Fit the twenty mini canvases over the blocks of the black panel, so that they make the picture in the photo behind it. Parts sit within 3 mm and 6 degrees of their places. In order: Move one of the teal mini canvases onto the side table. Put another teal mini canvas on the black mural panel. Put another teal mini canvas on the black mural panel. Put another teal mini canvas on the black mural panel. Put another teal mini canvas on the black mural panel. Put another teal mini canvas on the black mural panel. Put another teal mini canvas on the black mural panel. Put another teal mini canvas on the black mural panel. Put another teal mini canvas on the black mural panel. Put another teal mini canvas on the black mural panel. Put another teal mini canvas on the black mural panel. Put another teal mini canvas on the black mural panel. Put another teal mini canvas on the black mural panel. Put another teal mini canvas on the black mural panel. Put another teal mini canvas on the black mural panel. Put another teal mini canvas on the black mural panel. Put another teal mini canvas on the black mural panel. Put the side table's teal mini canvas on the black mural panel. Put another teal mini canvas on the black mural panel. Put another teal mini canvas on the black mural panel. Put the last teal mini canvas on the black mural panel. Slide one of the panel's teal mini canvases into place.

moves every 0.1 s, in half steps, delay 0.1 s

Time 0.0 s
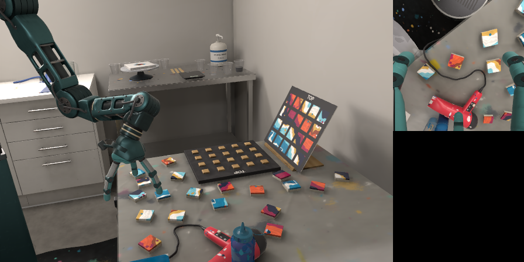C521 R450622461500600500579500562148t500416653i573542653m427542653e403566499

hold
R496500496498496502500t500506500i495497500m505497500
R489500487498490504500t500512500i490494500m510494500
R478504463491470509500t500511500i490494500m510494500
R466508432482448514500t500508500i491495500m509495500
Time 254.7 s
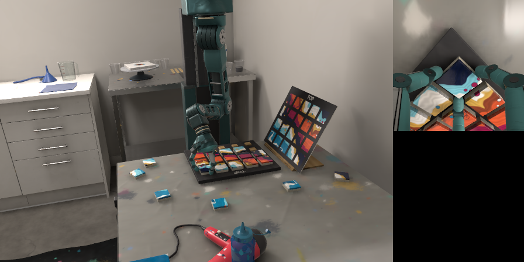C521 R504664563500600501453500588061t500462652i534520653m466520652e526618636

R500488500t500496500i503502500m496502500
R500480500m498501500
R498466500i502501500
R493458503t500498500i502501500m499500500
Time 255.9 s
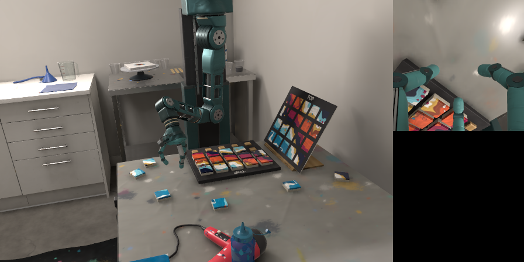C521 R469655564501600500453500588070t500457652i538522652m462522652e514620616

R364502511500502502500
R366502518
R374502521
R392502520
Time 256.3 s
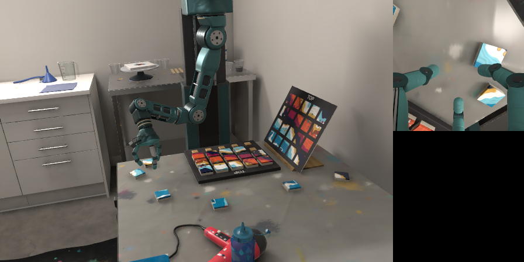C521 R441656567501600500453500588070t500457652i538522652m462522652e493617608

R426500515
R460500509
R485500503
R496500501
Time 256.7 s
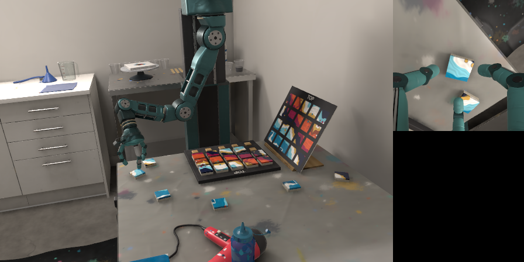C521 R427656569501600500453500588070t500457652i538522652m462522652e480612606

hold
hold
R496522501
R491544502
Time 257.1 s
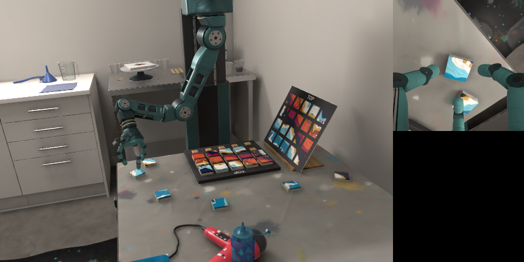C521 R426656569500600500453500588070t500457652i538522652m462522652e480611606

R493554503
R496548499
R500538500
R500524500
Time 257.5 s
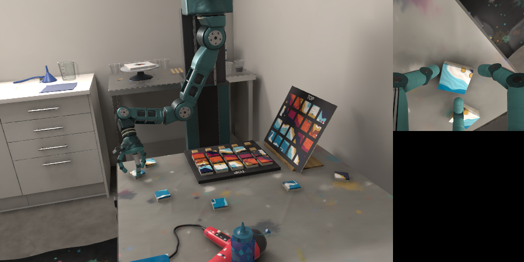C521 R425667570500600500453500588070t500457652i538522652m462522652e480611606

R502512500
hold
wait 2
R500498500t500504500i496497500m504498500
hold
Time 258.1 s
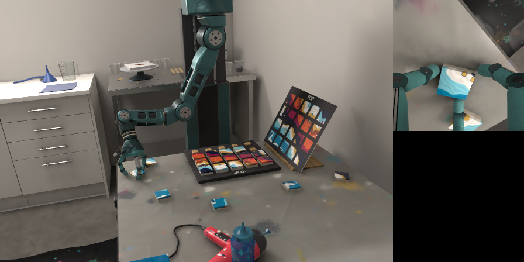C521 R425669570500600500453500588070t500457652i538522652m462522652e480612606

Rt500504500i496497500m504498500
R500498500t500504500i496497500m504498500
Rt500504500m504498500
R500496500t500501500i497498499
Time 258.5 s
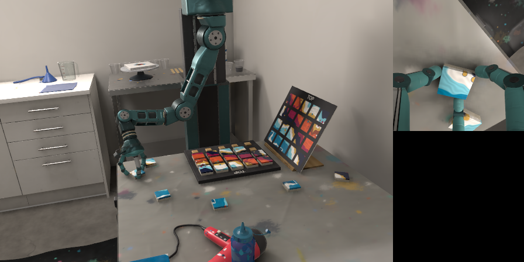C521 R425669570500600500453500588061t500461652i533519653m466519652e480612606

R500486500t500504499i492496498m507496498
R500472500t500506498i491495497m508495497
R500452498
R505440495t500505499m507496498
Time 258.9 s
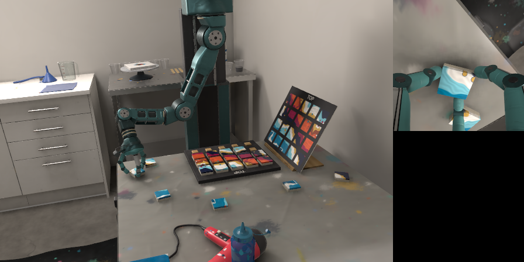C521 R425666570500600500453500588058t500462652i532519652m468519652e480612606

R519444477500496500500
R539458456500494500500
R563476435500490500500
R585490418500486498500
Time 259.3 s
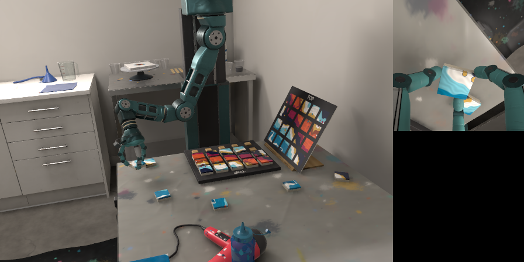C521 R429655565499600500451500587058t500462652i532519652m468519652e481612604

R599500415500484498500
R607500418500486500500
R613500430500486500500
R618500437498484500500
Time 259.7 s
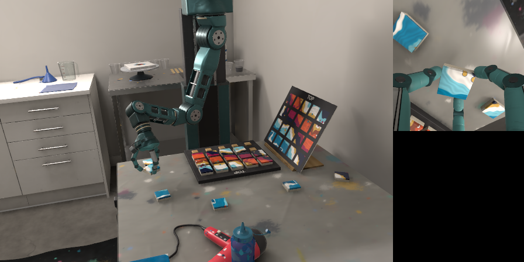C521 R448654549500600501443499582058t500462652i532519652m468519652e490614599

R622500448498482498500
R627500455498482498500
R629500465500484500500
R631500476500484500500
